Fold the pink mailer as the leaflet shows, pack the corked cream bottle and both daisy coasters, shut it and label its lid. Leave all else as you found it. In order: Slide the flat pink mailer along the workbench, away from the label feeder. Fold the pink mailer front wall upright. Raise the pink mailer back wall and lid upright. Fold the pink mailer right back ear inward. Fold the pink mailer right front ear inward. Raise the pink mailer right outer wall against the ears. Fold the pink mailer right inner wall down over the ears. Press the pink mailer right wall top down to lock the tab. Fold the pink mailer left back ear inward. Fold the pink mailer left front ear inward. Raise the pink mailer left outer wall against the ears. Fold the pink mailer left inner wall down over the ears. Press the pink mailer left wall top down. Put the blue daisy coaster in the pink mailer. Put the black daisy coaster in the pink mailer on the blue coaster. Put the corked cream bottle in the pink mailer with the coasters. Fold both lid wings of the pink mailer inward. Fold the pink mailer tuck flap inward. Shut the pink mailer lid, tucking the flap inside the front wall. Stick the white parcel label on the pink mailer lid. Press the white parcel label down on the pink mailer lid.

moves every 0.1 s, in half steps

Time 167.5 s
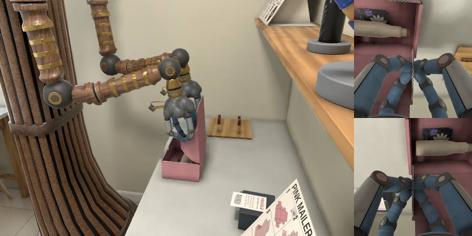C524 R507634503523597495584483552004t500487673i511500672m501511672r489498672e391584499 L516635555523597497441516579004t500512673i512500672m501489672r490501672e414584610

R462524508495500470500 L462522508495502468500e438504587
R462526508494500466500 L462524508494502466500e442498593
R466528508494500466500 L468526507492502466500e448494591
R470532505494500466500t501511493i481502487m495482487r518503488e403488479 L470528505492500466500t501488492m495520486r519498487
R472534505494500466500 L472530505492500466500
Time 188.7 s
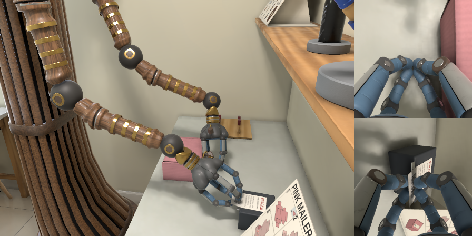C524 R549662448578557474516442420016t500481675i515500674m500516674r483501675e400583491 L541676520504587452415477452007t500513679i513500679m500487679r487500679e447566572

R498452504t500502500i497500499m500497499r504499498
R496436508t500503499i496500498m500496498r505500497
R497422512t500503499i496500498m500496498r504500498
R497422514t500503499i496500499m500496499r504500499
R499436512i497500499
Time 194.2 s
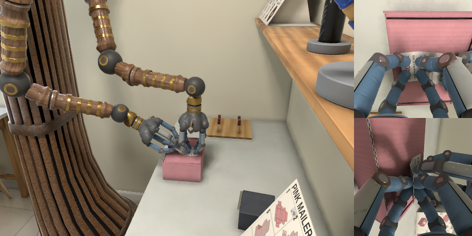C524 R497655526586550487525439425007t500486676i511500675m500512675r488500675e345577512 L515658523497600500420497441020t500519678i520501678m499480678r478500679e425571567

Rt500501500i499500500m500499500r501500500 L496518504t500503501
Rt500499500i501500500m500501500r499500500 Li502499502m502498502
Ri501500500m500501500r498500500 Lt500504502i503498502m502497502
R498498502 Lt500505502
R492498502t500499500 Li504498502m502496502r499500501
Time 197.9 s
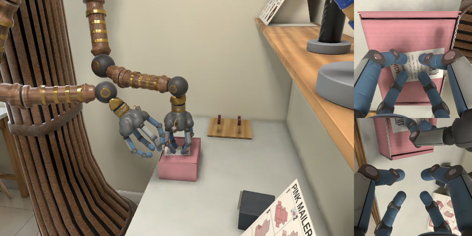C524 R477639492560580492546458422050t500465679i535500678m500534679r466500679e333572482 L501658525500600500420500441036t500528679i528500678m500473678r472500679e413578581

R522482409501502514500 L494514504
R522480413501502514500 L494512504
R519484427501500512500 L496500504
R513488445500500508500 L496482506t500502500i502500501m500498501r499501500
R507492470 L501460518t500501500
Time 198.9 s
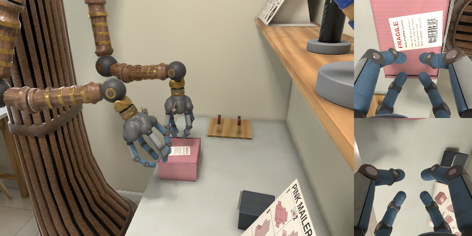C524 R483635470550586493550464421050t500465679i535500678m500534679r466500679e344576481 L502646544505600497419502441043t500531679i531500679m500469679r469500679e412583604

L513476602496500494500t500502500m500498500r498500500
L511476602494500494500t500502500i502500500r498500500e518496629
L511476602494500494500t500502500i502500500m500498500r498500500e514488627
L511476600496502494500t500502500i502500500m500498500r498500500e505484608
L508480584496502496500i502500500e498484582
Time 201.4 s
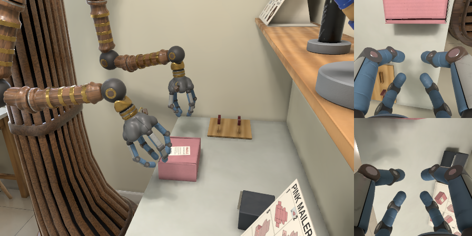C524 R483635469550586492550464421050t500465679i535500678m500534679r466500679e344576481 L507637580512599491419504441050t500535679i535500679m500466679r466500679e408583635

Le491504478
Le491504480
Le493502480
hold
Le493502484
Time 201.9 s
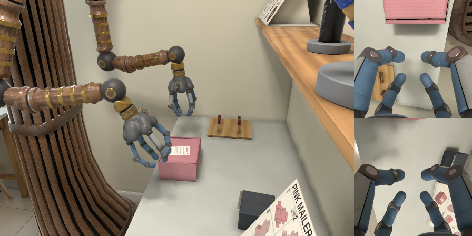C524 R483635469550586492550464421050t500465679i535500678m500534679r466500679e344576481 L507637579512599491419505441050t500535679i535500679m500466679r466500679e406583631

hold
L500498502e495502482
Le493502480
R498500502500498502500t500504500i497500500m500497500r503500500 L504504500t500496500i495500500m500504500r504500500
R498502510498490504500t500505500i496500500m500496500r504500500 L522518495494500498500t500491500i490500500m500510500r509500500
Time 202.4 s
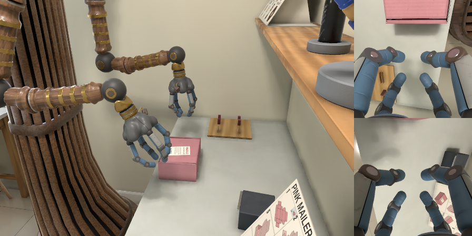C524 R482635470549587493552465422047t500467679i534500678m500533679r467500679e344576481 L509638579513599490419504441046t500533679i533500679m500467679r467500679e405584626

R501502520494482504500m500496500r504500500 L544534492490502498500t500488500i487500500m500513500r512500500
R503504526492474506500t500501499m500498499r502500499 L564550489486502499500t500488500i487500500m500513500r512500500
R503506530492470508500t500504498i494500497m500493497r507500497e519504481 L575558486482502499500t500488500i486500499m500514499r513500500
R503508532492468508500t500501500i499500500m500499500r501500500e521504481 L577558482480502501500t500495499i496500498m500504498r505500499
R503506532492468508500t500503500i496500499m500497499r504500499e521504487 L577556476480502503500t500490495i485500492m500515492r515500492
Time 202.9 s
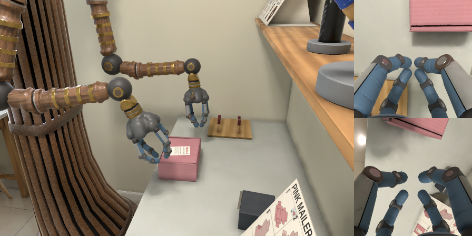C524 R483637477545590499571464439036t500472677i528500677m500527677r473500677e348577477 L526652575511596476418495443014t500517679i517500679m500483679r482500679e416584613

R503506532492468508500t500505498i493500497m500493497r507500497e524506491 L577556470478502505500t500497500i496500500m500503500r504500500
R501506530492468508500t500498501i501500501m500502501r498500501 L574552464478502509500t500495498i493500497m500507497r508500496
R501506530492470508500t500497501 L570546459480502509500t500489494i484500490m500516490r517500490
R503506530492472506500 L562540455480502509500t500499501i500500501m500500501r500500501
R503506530492470506500 L541534438484502507500t500501501i501500501m500499501r499500501
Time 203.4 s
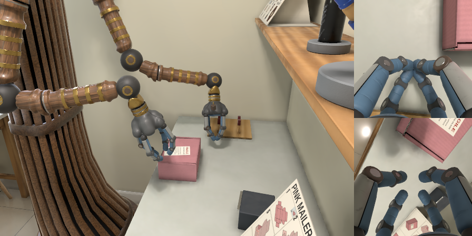C524 R485640486537593504589466469040t500470678i529500678m500529678r471500678e354578475 L547667562501589455418475448005t500513678i512500677m500488677r488500677e444575594

R503506532492468508500 L522528419490500500500i500500501m500500501r499500501
R502506534492468508500 L500522406496500496500t500501500i502500501m500498501r498500501
R502506534492468508500 L483514403498500494500t500492496i490500494m500510494r510500494
R501506532492468508500 L475512401500500492500t500484491i478500486m500522486r522500486
R503506532492468508500 L474512405500498492500t500480487i472500480m500528480r528500480
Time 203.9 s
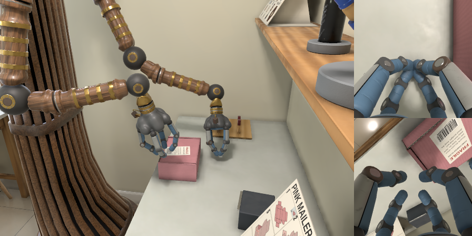C524 R485642495527596507596473501040t500470679i529500678m500530678r470500678e362580476 L546673535503588452417476450002t500511677i510500676m500490676r490500676e449571586

R504506534490468508500 L461516430t500503501i504500502m500496502r496500502
R506506536490468508500 L448518462t500501501i500500501m500500501r499500501
R504506534492470508500 L457512488498500498500t500501500i501500500m499499500r498501500
R504506536492470508500 L476502499r501500499
R504506536490468508500 L488500503t500500501i501500501m500500501r499500502
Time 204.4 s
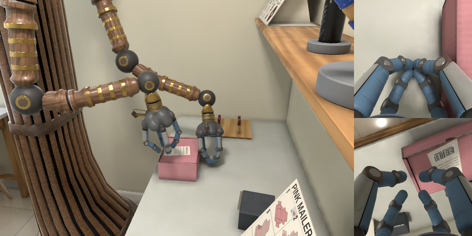C524 R487644503518598507594481529040t500470679i529500678m500530678r470500678e371582481 L537676527505588452417477449006t500513678i512500677m500487677r488500677e440574586

R506508534490468508500 Lt500499500i499500500m500501500r500500501
R506508536492468508500 L498500502t500496498i495500497m500505497r505500497
R506510538492468508500 Lt500488494i484500491m500516491r515500491
R508512546490468508500 Lt500485491i479500487m500521487r521500487
R512516551490470506500 Lm500519488r518500488
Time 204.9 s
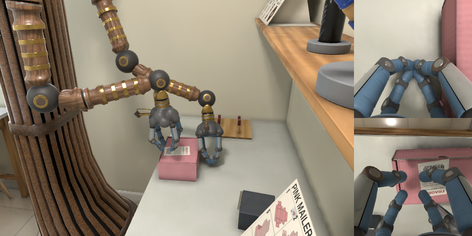C524 R489648515508600502579493561040t500470679i529500678m500530678r470500678e381584489 L537676527505587452417477449001t500511677i510500677m500490677r490500677e440574586

R523528563494476506500 Lt500502501i503500502m500498502r497500502
R531540571496486504500 Lt500499499i499500499m500501499r501500499
R527542553498494500500 Lt500494497i492500496m500508496r508500496
R513538527 Lt500500501i501500501m500499501r499500501
R502530510 Lt500501501r499500502
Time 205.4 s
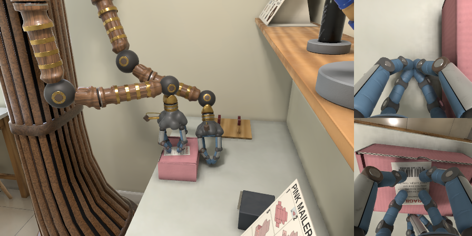C524 R495658528505600500573497568040t500471678i529500678m500530678r470500678e391584500 L537676527505587451417477449005t500512679i512500678m500488678r488500678e440574586

R498520502
R496516500
Rt500502499i496500498m500495498r505500498
R502514498500502500500t500505498i490500496m500490496r511500496
R506514496500506500500t500508497i487500495m500486494r514500494
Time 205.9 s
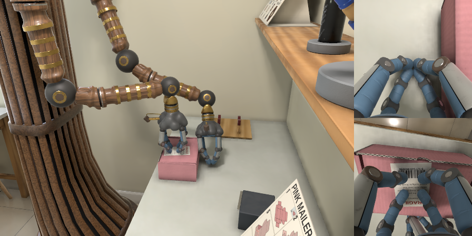C524 R495659528504600499573498568034t500473676i526500676m500526677r474500677e392584501 L537676527505587452417477449007t500513679i513500679m500487679r487500679e440574586

R510512496502508498500t500505499i492500497m500492497r508500497 Lr501500499
R512510495502508496500t500500501i502500501m500502501r498500501
R514508495502510496500t500494504i511500505m500512505r488500505
R514506493502510496500t500490506i511500505m500511505
R512508491502508496500t500489506i509500504m500509504r491500504
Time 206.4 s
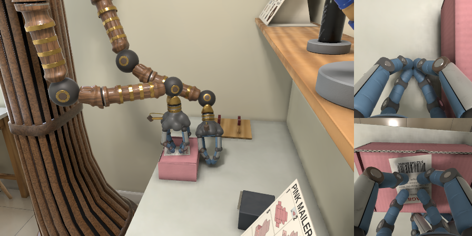C524 R499659527504600499579497562032t500474677i525499677m500526677r473500677e394584503 L537676527505587452417477449007t500513679i513500679m500487679r487500679e440574586

R508512492502506498500t500490505i508501503m500507503r494500503
R504512492500504498500t500490505i507501503m500506503r495500503
Ri506502503m500506503
Rt500491504i506502503m499506502r495500502
Rt500491504m499505502r495500502
R498500500500500500500t500491504i505503503m499505502 L498498500500500500500
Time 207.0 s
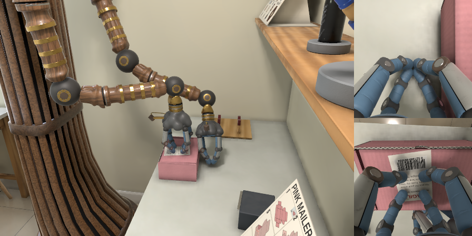C524 R500658527504600499580497560039t500471678i529499678m500530679r470500679e395583504 L537676527505587452417477449007t500513679i513500679m500487679r487500679e440574586

hold
Rm499500500r500500499
Ri501501500m500497499r503500499 L498498500
Rt500496502i500501500
Rt500497501i500501499r502500499
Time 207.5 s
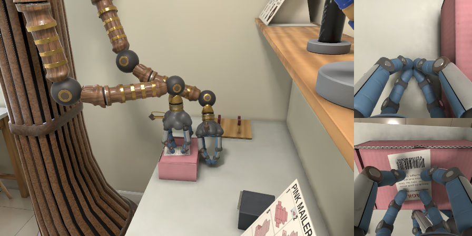C524 R500658527504600499580498560045t500467681i532501680m500531680r469500679e395583504 L537676527505587452417476449007t500513679i513500679m500487679r487500679e440574586

R494512492i499500499 L498498500
R491520486500502496500t500498500i498499499m500499499 L496498498500500498500
R493510486t500497501
R495496488i499498500
R498476492t500496502i499498500
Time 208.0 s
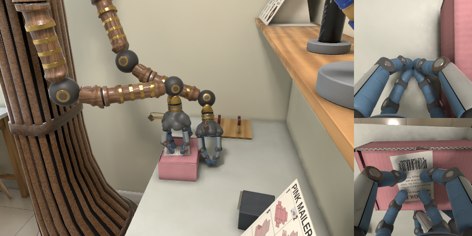C524 R499658525505600499580497559043t500468680i530500679m500530679r470500679e394584503 L537676527505587452417477450007t500513679i513500679m500487679r487500679e440574586

R496458496t500499500
R496456498t500503499
R496466500t500504498
R498482502
hold
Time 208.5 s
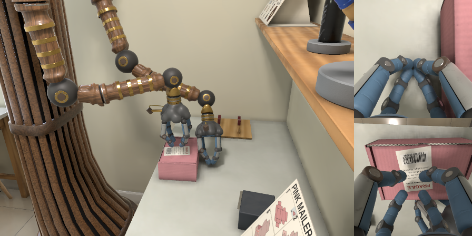C524 R499649525506600499580496559041t500469679i530500679m500530679r470500679e393584502 L536676527505587452417477449007t500513679i513500679m500487679r487500679e439575586

hold
hold
R489486484502508496500t500498500i503500500m500503500r497500500 L516482509500498502500
R480474465506518494500t500495500i505500500m500505500r495500500 L535464520502496504500t500502500i502500500m500498500r498500500
R473466445508528494500 L534452536504496504500
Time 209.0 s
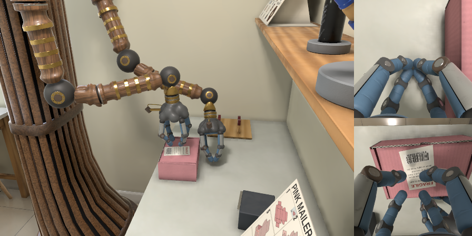C524 R497646521508600500584493554044t500468679i532500679m500532679r468500679e390584498 L540672529505588452418476448008t500514679i513500679m500486679r487500679e442573586

R469462429508532494500t500497500 L520450549506498502500i502500500r498500500
R468464413506530494500 L509454556508498500500t500503500i504500500m500497500r496500500
R469470401506526494500 L501456554508500498500i503500500r497500500
R471478397506522496500e460496460 L496460552508500496500t500505500i505500500m500495500r495500500
R473482397504518496500 L496462552506498498500t500502500i502500500m500498500r498500500
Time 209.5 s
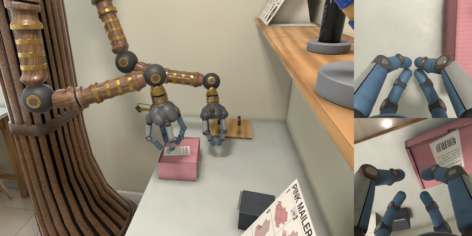C524 R489637497514599504595485529050t500465679i535500679m500535679r465500679e376583485 L543659544507591458419481445016t500518679i517500679m500483679r483500679e438576591

R475482397504518496500 L494462552506498498500t500505500i506500500m500494500r494500500
R475482399504518496500 L492462552508500498500t500502500i503500500m500497500r497500500
R478484417504514496500 L486464553510500498500t500506500i506500500m500493500r493500500
R485488441502510496500 L480462553510500498500t500502499i502500500m500498500r498500500
R491494468500506498500 L470464553510498498500t500506499i506500500m500494500r494500500
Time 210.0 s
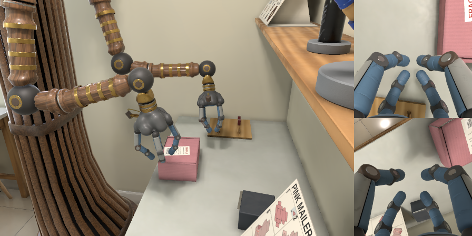C524 R484633472519598505597480514050t500465679i535500679m500535679r465500679e369582481 L541649558509594466419487443028t500524679i523500679m500476679r476500678e431580598

L464466554510498498500t500502500i503500500m500498500r498500500
R498498502 L458466552510498498500t500506500i507500500m500493500r493500500
L454464550510498498500t500503500i504500500m500496500r496500500
L452466550510500498500t500506500i507500500m500493500r493500500
L452468550510500498500t500503500i503500500m500497500r497500500
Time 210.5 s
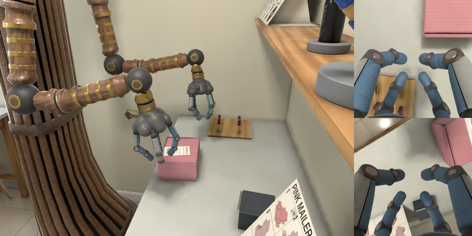C524 R484633471519598505597480513050t500465679i535500679m500535679r465500679e368582481 L530639573513596475420496441040t500530678i530500678m500470679r470500678e418583610

L460472542510498498500t500505500i505500500m500495500r495500500
L471480529
L485490517504500500500
hold
hold
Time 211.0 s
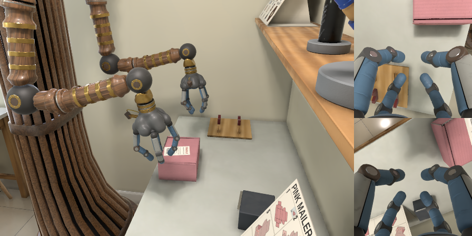C524 R484633471519598505597480513050t500465679i535500679m500535679r465500679e368582481 L523635580515597481420501440050t500535678i535500678m500465679r465500678e412584617

hold
hold
hold
hold
hold
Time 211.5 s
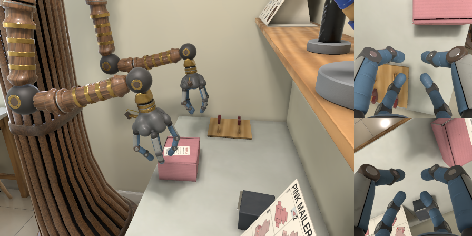C524 R484633471519598505597480513050t500465679i535500679m500535679r465500679e368582481 L523635580515597481420501440050t500535678i535500678m500465679r465500678e413584617

hold
hold
hold
hold
hold
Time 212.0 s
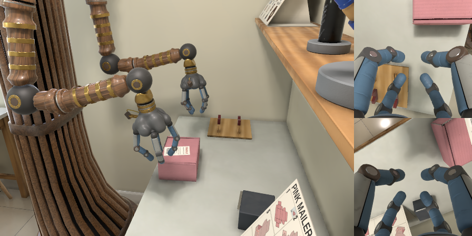C524 R484633471519598505597480513050t500465679i535500679m500535679r465500679e368582481 L523635580515597481420501440050t500535678i535500678m500465679r465500678e413584617

done
